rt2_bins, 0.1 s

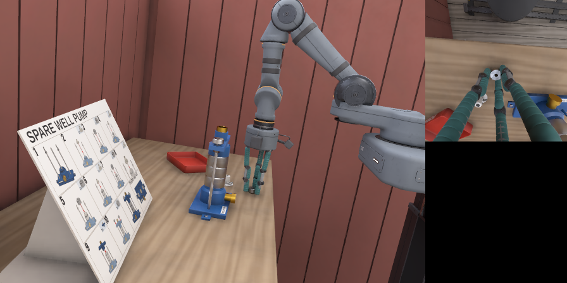R 440 -98 18, 0 0 -100, -73 68 0, 28. Base. Camera 461 1018 410, 11 -97 -23, -98 -14 13

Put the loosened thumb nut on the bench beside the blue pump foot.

0 128 128 128 128 128 128 171 128 128 128
